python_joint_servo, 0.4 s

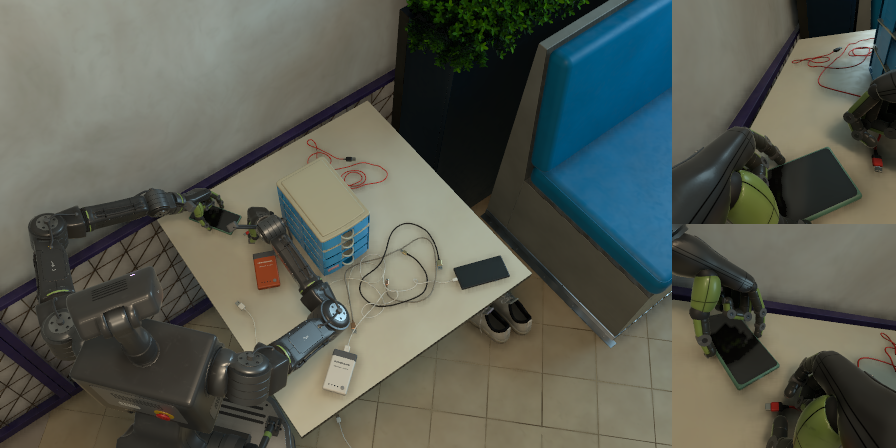R joints 53 24 -57 88 51 -61 35, 554 -16 14, -11 29 -95, 93 36 0, 12, tips 17 28 107, 17 66 108, 7 44 74, -10 41 66, -21 39 60. L joints 81 40 -102 86 69 -29 57, 586 105 14, -5 -41 -91, -99 16 -2, 47, tips 18 -3 124, 15 -85 125, 6 -45 63, -10 -43 56, -22 -42 51. Torso joints 310. Base. Camera -366 -558 1812, 48 14 -86, 25 -97 -2
right.servo_j([0.917, 0.423, -0.989, 1.529, 0.884, -1.065, 0.609])
right.gripper.move(0.012)
right.move_thumb(0.017, 0.028, 0.107)
right.move_index(0.017, 0.066, 0.108)
right.move_middle(0.007, 0.044, 0.074)
right.move_ring(-0.010, 0.041, 0.066)
right.move_little(-0.021, 0.039, 0.060)
left.servo_j([1.420, 0.700, -1.777, 1.507, 1.212, -0.511, 0.990])
left.gripper.move(0.047)
left.move_thumb(0.018, -0.003, 0.124)
left.move_index(0.015, -0.085, 0.125)
left.move_middle(0.006, -0.045, 0.063)
left.move_ring(-0.010, -0.043, 0.056)
left.move_little(-0.022, -0.042, 0.051)
torso.move(0.310)
base.move(0.000, 0.000, 0.000)

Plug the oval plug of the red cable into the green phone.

right.servo_j([0.945, 0.396, -0.998, 1.393, 1.083, -1.016, 0.293])
right.move_thumb(0.017, 0.027, 0.106)
right.move_little(-0.022, 0.039, 0.059)
left.servo_j([1.414, 0.703, -1.778, 1.510, 1.194, -0.504, 0.999])
left.gripper.move(0.032)
left.move_thumb(0.015, -0.014, 0.125)
left.move_index(0.016, -0.073, 0.125)
